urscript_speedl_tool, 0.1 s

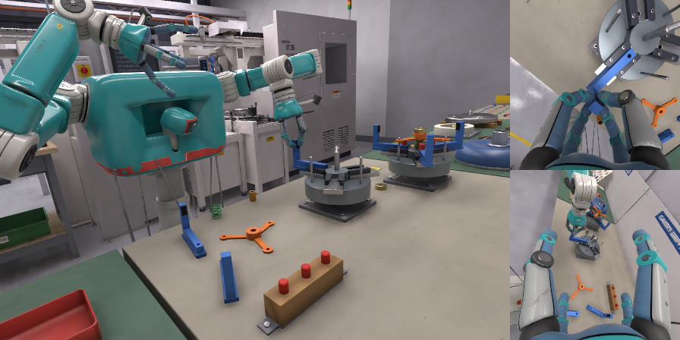R -158 -69 679, 86 46 23, 18 15 -97, 126, tips 0 -73 123, 72 0 123, 0 72 123, -72 0 123. L 107 166 840, 18 98 -10, 64 -19 -75, 12, tips 0 14 122, 11 0 122, 0 -12 123, -12 0 123. Base. Camera 330, -2 27 96, 100 9 0

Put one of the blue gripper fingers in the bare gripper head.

speedl(in_tool([0.000, 0.000, 0.000, 0.00, 0.00, 0.00]), a=5) # right
rq_move(0) # right
set_thumb([0.000, 0.000, 0.000]) # right
set_index([0.000, 0.000, 0.000]) # right
set_middle([0.000, 0.000, 0.000]) # right
set_ring([0.000, 0.000, 0.000]) # right
speedl(in_tool([0.003, 0.004, -0.005, 0.00, 0.00, 0.00]), a=5) # left
rq_move(255) # left
set_thumb([0.000, 0.074, 0.049]) # left
set_index([0.095, 0.005, 0.080]) # left
set_middle([-0.005, -0.106, 0.090]) # left
set_ring([-0.105, 0.005, 0.095]) # left
set_base([0.000, 0.000, 0.00])
